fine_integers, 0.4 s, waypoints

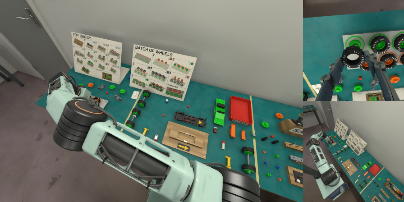R 269 654 93, 23 3 -97, -20 98 -1, 54. Base. Camera -13 161 767, 53 20 -82, 35 -94 0
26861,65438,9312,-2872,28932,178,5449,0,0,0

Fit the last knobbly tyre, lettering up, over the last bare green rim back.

26721,66114,6220,-3990,28841,434,4569,4,11,0
